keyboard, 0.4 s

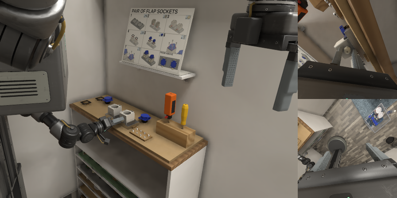R 179 103 340, 0 100 0, 32 0 -95, 110. L -131 513 1015, 71 0 71, -52 69 51, 30. Base. Camera 570, 2 35 94, 100 -5 0

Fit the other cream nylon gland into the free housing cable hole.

L> a8 s9
